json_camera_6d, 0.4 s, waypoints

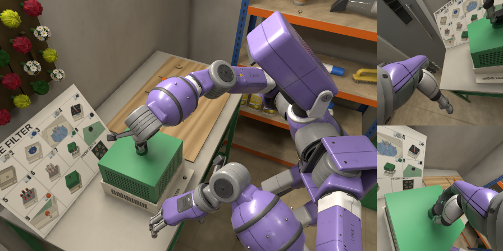R -150 56 872, -3 68 73, -21 -72 67, 33, tips 15 22 124, 24 70 125, 6 70 125, -10 43 56. L -27 246 706, -4 69 72, 99 -6 11, 96, tips 15 12 123, 21 -106 124, 4 -106 125, -13 -107 122. Base. Camera 882, 4 -70 -72
{"right": {"position": [-0.150, 0.056, 0.872], "rotation": [-0.977, 0.134, -0.165, -0.211, -0.716, 0.665], "gripper": 0.033, "thumb": [0.015, 0.022, 0.124], "index": [0.024, 0.070, 0.125], "middle": [0.006, 0.070, 0.125], "ring": [-0.010, 0.043, 0.056]}, "left": {"position": [-0.027, 0.246, 0.706], "rotation": [-0.115, -0.717, 0.687, 0.993, -0.058, 0.106], "gripper": 0.096, "thumb": [0.015, 0.012, 0.123], "index": [0.021, -0.106, 0.124], "middle": [0.004, -0.106, 0.125], "ring": [-0.013, -0.107, 0.122]}, "base": [0.000, 0.000, 0.000]}

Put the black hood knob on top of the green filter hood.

{"right": {"position": [-0.151, 0.057, 0.872], "rotation": [-0.828, 0.387, -0.405, -0.560, -0.612, 0.559], "gripper": 0.041, "thumb": [0.015, 0.017, 0.124], "index": [0.024, 0.074, 0.125], "middle": [0.006, 0.075, 0.125], "ring": [-0.010, 0.043, 0.056]}, "left": {"position": [-0.027, 0.246, 0.707], "rotation": [-0.116, -0.717, 0.687, 0.993, -0.059, 0.106], "gripper": 0.096, "thumb": [0.015, 0.012, 0.123], "index": [0.021, -0.106, 0.124], "middle": [0.004, -0.106, 0.125], "ring": [-0.013, -0.107, 0.122]}, "base": [0.000, 0.000, 0.000]}
